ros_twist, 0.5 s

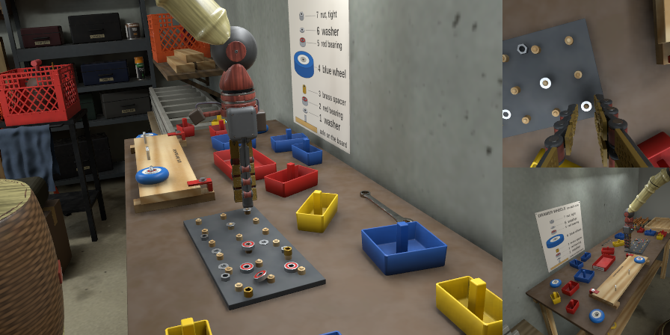R 572 -157 50, 0 0 -100, 26 97 0, 23. Base. Camera 274 -959 387, 35 88 -31, 92 -39 -7

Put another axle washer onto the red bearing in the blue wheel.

twist: {linear: {x: 0.000, y: 0.000, z: -0.030}, angular: {x: 0.00, y: 0.00, z: 0.00}}
gripper: {position: 0.023}
cmd_vel: {linear: {x: 0.000, y: 0.000}, angular: {z: 0.000}}
